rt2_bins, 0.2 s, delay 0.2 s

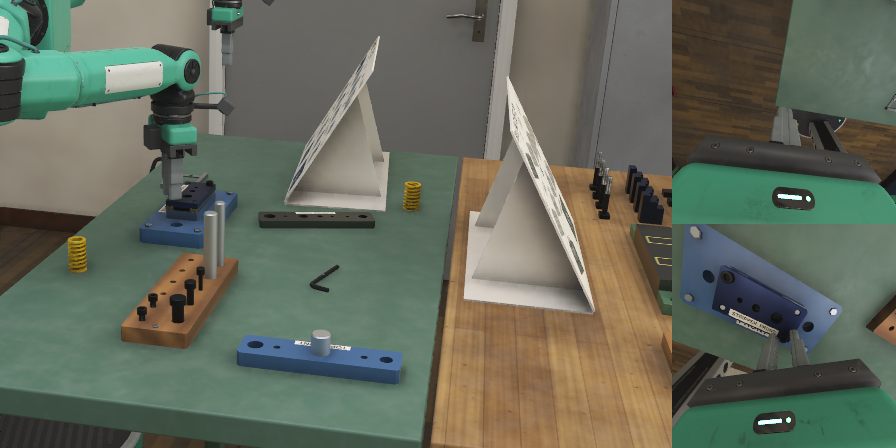R 357 -371 73, -1 0 -100, 34 -94 0, 18. L 481 262 182, 0 0 -100, -30 -96 0, 0. Base. Camera 363 -1947 582, 16 93 -34, 99 -16 5

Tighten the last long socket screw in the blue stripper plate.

0 128 128 128 128 128 119 254 128 128 128 128 128 128 255 128 128 128
